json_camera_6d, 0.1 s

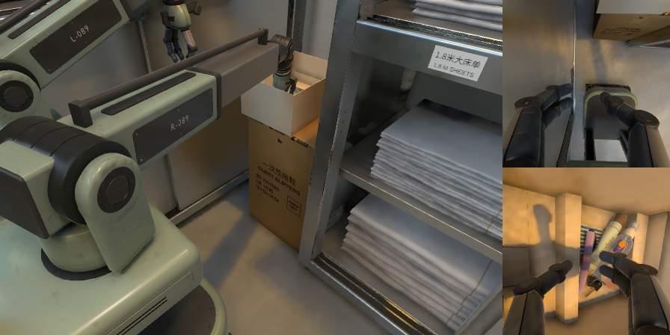R 118 -249 1142, 13 37 92, 53 -81 25, 38, tips 0 -29 146, 12 27 146, -12 27 146. L -194 -312 925, 2 76 65, 70 45 -55, 38, tips 0 28 146, 12 -27 146, -12 -27 146. Camera 1133, 0 -77 -64
{"right": {"position": [0.118, -0.249, 1.142], "rotation": [-0.835, -0.458, 0.306, 0.534, -0.807, 0.252], "gripper": 0.038, "thumb": [0.000, -0.029, 0.146], "index": [0.012, 0.027, 0.146], "middle": [-0.012, 0.027, 0.146]}, "left": {"position": [-0.194, -0.312, 0.925], "rotation": [0.714, -0.470, 0.520, 0.700, 0.453, -0.552], "gripper": 0.038, "thumb": [0.000, 0.028, 0.146], "index": [0.012, -0.027, 0.146], "middle": [-0.012, -0.027, 0.146]}}

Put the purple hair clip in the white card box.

{"right": {"position": [0.118, -0.278, 1.117], "rotation": [-0.841, -0.447, 0.305, 0.524, -0.813, 0.253], "gripper": 0.039, "thumb": [0.000, -0.029, 0.147], "index": [0.012, 0.027, 0.146], "middle": [-0.012, 0.027, 0.146]}, "left": {"position": [-0.159, -0.328, 0.949], "rotation": [0.709, -0.529, 0.466, 0.700, 0.448, -0.556], "gripper": 0.038, "thumb": [0.000, 0.028, 0.145], "index": [0.012, -0.027, 0.146], "middle": [-0.012, -0.027, 0.146]}}
